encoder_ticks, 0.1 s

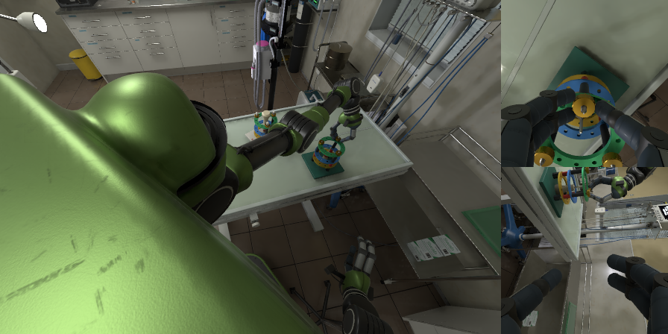R joints -25 -36 144 0 -68 1, 408 -72 197, 90 40 -17, 16 7 99, 49, tips 0 -34 145, 12 33 146, -12 33 146. L joints 9 61 31 40 -93 91, 774 261 168, 0 0 -100, 13 -99 0, 20, tips 0 20 146, 12 -18 147, -12 -17 146. Torso joints 655. Base. Head 52 57. Camera 77 56 812, 34 43 -84, 79 -62 0
1766,1643,3684,2045,1275,2056,49,0,-34,145,12,33,146,-12,33,146,2151,2746,2404,2502,991,3080,20,0,20,146,12,-18,147,-12,-17,146,655,0,0,2048,2639,2692

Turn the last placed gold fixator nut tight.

1766,1643,3685,2045,1275,2056,49,0,-34,145,12,33,146,-12,33,146,2147,2647,2599,2466,1077,3339,31,0,25,146,12,-24,147,-12,-23,147,655,0,0,2048,2638,2692
